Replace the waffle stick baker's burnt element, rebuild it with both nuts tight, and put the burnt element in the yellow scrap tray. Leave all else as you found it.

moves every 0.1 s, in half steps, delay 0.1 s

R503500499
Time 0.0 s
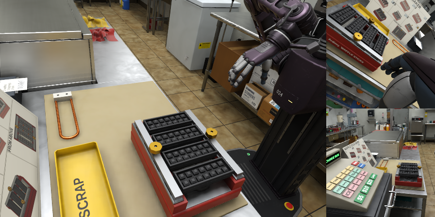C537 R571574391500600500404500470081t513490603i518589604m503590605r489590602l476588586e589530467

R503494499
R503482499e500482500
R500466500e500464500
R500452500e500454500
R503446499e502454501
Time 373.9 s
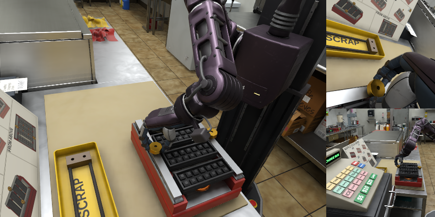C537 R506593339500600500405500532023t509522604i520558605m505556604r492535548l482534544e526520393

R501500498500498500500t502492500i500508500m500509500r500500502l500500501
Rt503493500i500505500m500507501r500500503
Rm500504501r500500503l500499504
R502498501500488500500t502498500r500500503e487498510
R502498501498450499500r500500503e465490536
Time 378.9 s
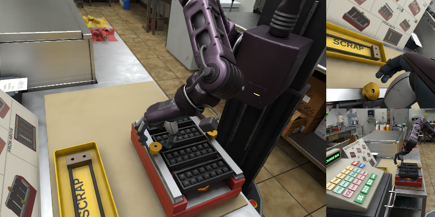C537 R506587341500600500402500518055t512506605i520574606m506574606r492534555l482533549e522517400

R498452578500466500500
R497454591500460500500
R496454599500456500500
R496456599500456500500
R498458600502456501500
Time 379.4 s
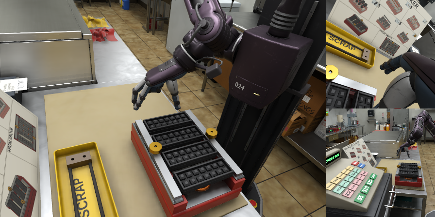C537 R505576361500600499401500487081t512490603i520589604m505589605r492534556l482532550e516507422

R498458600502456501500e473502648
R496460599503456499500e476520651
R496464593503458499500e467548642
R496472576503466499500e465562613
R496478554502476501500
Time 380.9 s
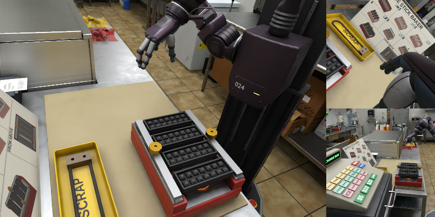C537 R504565391500600500417500445081t512490603i520589604m505589605r492534556l482532550e506516470

hold
hold
hold
hold
hold
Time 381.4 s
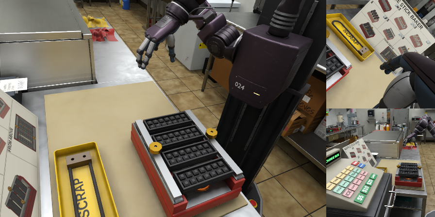C537 R504565391500600500417500445081t512490603i520589604m505589605r492534556l482532550e506516470

done
